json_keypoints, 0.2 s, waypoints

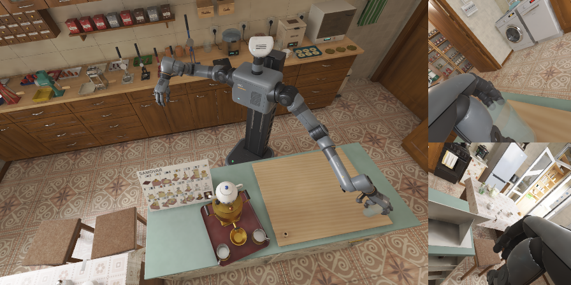R 502 -374 455, 18 3 -98, 97 17 18, 28, tips 17 25 123, 26 69 125, 6 69 124, -13 40 67. L 277 895 92, -2 21 -98, 12 -97 -21, 57, tips 16 -8 124, 27 -81 125, 6 -83 125, -13 -40 66. Base. Camera 1031 456 1238, -45 -40 -80, -59 81 -8
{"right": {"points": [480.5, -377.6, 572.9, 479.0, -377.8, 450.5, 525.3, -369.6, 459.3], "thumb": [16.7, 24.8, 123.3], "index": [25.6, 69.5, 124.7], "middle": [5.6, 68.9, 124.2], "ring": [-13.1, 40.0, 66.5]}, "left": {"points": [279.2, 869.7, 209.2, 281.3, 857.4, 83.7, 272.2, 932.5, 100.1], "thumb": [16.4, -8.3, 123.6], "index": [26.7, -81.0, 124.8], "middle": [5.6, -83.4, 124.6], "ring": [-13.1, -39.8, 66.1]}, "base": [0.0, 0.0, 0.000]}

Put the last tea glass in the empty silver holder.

{"right": {"points": [480.7, -377.7, 572.9, 479.2, -377.9, 450.6, 525.4, -369.7, 459.3], "thumb": [16.8, 24.9, 123.3], "index": [25.5, 68.6, 124.3], "middle": [5.6, 69.1, 124.2], "ring": [-13.2, 40.0, 65.8]}, "left": {"points": [279.2, 869.7, 209.6, 280.3, 865.8, 85.9, 273.2, 924.2, 98.7], "thumb": [17.3, -22.0, 122.6], "index": [26.7, -77.5, 124.3], "middle": [5.6, -77.1, 123.5], "ring": [-13.1, -40.3, 63.6]}}
